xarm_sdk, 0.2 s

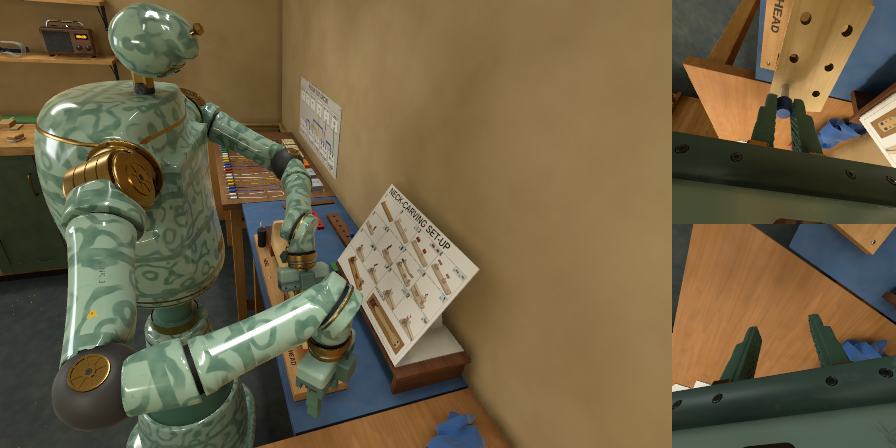R 380 -429 1079, 0 -1 -100, 56 83 0, 53. L 362 -204 1035, 10 -44 -90, 97 22 0, 16. Base. Camera 313 -816 1656, 13 85 -51, 99 -11 8
right.set_servo_cartesian([380.0, -428.6, 1078.7, -179.7, 0.4, 145.7])
right.set_gripper_position(410)
left.set_servo_cartesian([362.1, -204.0, 1034.7, -179.9, 26.5, 102.9])
left.set_gripper_position(127)
base.move(0.0, 0.0, 0.0)

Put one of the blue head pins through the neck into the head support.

right.set_servo_cartesian([380.0, -428.5, 1078.7, -179.7, 0.4, 145.7])
left.set_servo_cartesian([361.3, -204.5, 1033.4, -179.9, 26.5, 102.9])
left.set_gripper_position(0)
base.move(0.0, 0.2, 0.0)
